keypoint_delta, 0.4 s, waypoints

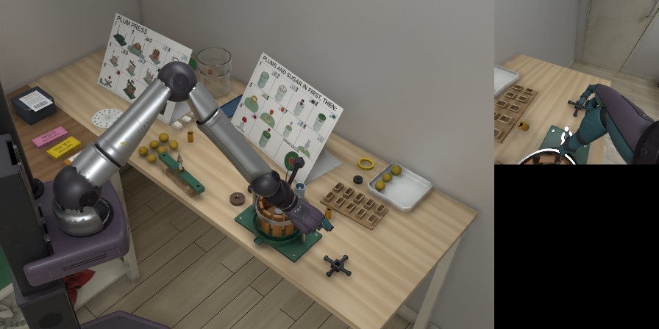R 210 1248 1093, 27 87 41, 76 8 -65, 59, tips 14 -13 123, 17 76 108, 6 45 63, -10 43 56, -22 42 51. Base. Camera 1391, 1 68 73, 100 -1 0

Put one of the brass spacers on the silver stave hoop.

R477420520498499502504500497t500499500i500500500m500500500r500500500l500500500 B500500500
